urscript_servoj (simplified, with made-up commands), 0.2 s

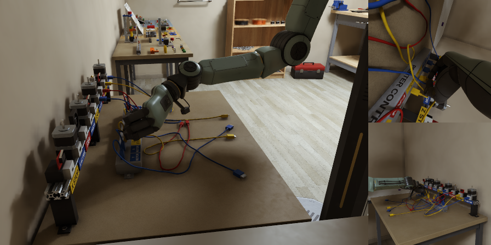R joints -59 12 74 59 -34 -142, 351 626 68, 59 70 -40, -78 63 -3, 0, tips 22 45 129, 25 65 131, 8 52 90, -13 48 80. Torso joints 717. Base. Camera -262 1023 434, 62 -65 -43, -73 -69 -1
servoj([-1.0317, 0.2087, 1.2992, 1.0244, -0.5962, -2.4755])
rq_move(255)
set_thumb([0.022, 0.045, 0.129])
set_index([0.025, 0.065, 0.131])
set_middle([0.008, 0.052, 0.090])
set_ring([-0.013, 0.048, 0.080])
set_torso([0.717])
set_base([0.000, 0.000, 0.0000])

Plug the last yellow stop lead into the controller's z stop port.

servoj([-1.0316, 0.2092, 1.2979, 1.0246, -0.5961, -2.4758])
set_thumb([0.022, 0.048, 0.129])
set_index([0.025, 0.063, 0.130])
set_ring([-0.013, 0.049, 0.080])
set_base([0.000, 0.000, -0.0003])
